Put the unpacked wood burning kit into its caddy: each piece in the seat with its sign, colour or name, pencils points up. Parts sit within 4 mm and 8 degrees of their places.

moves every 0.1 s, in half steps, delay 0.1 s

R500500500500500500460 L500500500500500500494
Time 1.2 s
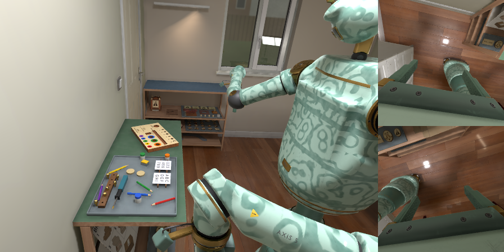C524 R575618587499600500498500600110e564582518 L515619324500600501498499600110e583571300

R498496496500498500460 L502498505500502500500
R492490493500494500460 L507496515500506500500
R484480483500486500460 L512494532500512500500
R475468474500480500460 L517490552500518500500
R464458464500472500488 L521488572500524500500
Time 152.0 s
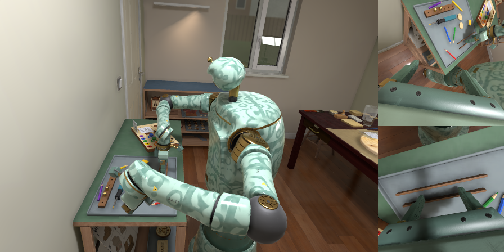C524 R477677497500600500505500400083e474607568 L471631396492580560562457565105e545590339

R497478499500504500460
R488476491497512497460
R477480483495522493460
R465484474494530494482e494498489
R459490468494534494500
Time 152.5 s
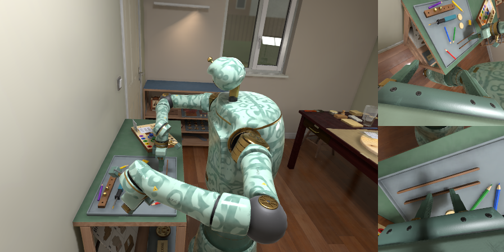C524 R474672495502600498495498400034e474606568 L471631396492580560562457565105e545590339

R456494467493536492500
R454496467491536493500
R454496467491536493500
R454498467491536493500
R454496465491536493500
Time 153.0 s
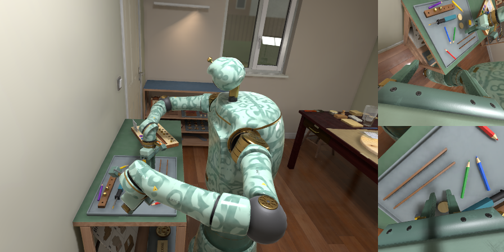C524 R460670486508599488458492409026e472610561 L471631396492580560562457565105e545590339

R454496465494536494500
R454496465494536494500
R454496467491536493500
R454496467491536493500
R454496465492536494500
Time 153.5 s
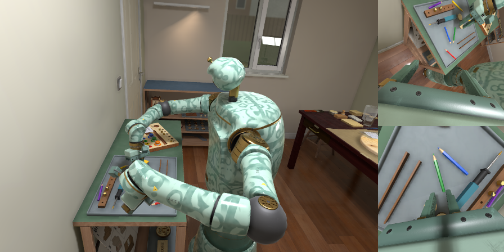C524 R449670477510597479432491427026e471613555 L471631396492580560562457565105e545590339

R452496466492536494500
R453498468491534493500
R454496467491534493500
R454496465494536494500
R452496466494536494500
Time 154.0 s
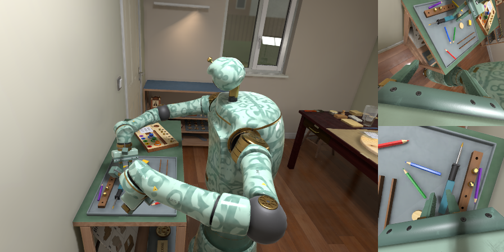C524 R435669468508595468411493455026e470616545 L471631396492580560562457565105e545590339

R452496466492536494500
R453498468492536494500
R455500469494534494500
R461504474494528496500
R472506480495522498500
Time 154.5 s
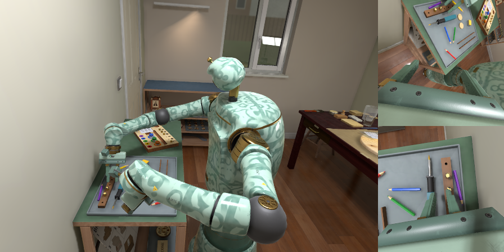C524 R421669458503592460400499490026e470617531 L471631396492580560562457565105e545590339

R483508489496516499500
R492508496497510499500
R497504499
hold
hold
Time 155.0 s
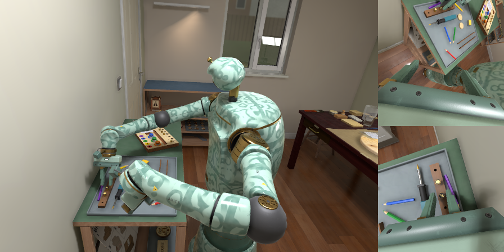C524 R417671456500591458400500501026e470618528 L471631396492580560562457565105e545590339

hold
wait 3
R503506501
R503512501
R503518501
R503522501
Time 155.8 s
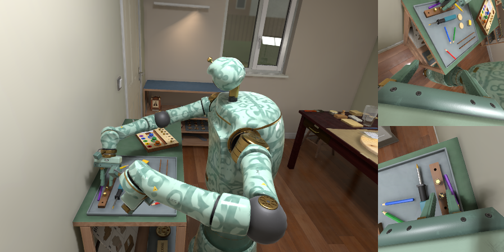C524 R418672456500591458400500501026e470619528 L471631396492580560562457565105e545590339

R500518500
R500510500
hold
hold
R501498502500500500487
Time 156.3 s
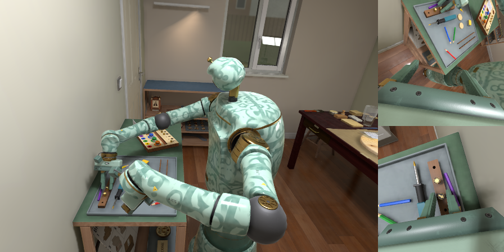C524 R418676456500591458400500501026e471620527 L471631396492580560562457565105e545590339

hold
hold
hold
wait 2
R502490499
R502480499
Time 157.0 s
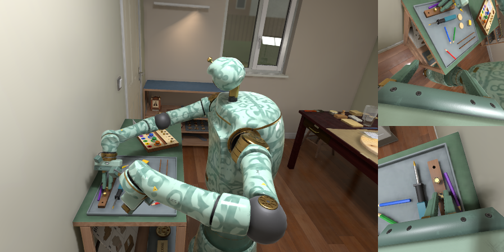C524 R418676456500591458400500501014e471620528 L471631396492580560562457565105e545590339

R501472502
R503466509
R515468537
R528474567
R536482589
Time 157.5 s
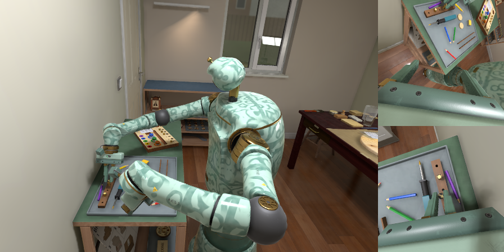C524 R420668461499591458400500501014e470618534 L471631395492580560562456565105e545590339

R542490600
R542494602
R542492602
R542492602
R541494604
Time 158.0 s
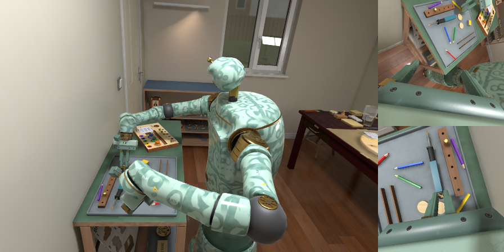C524 R432665491499591458400499501014e478619570 L471631396492580560562456565105e545590339

R541494604
R543492604
R542494602
R540494602
R540492602
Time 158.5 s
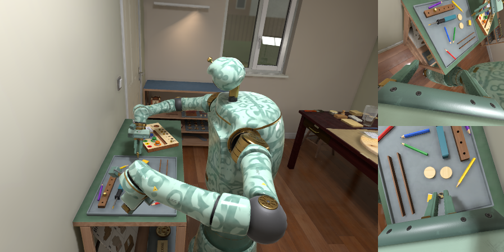C524 R442663516499591458400499501014e491617589 L471631396492580560562456565105e545590339

R543492604
R543494604
R540494602
R540494602
R540492602
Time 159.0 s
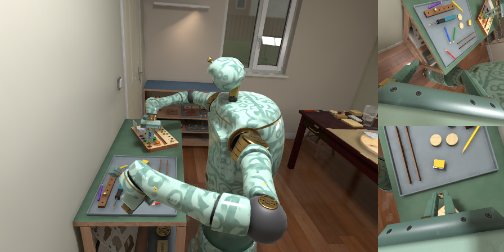C524 R453662544499591458400499501014e512608606 L471631396492580560562456565105e545590339

R540492602
R540494602
R542494602
R542496600
R539506599
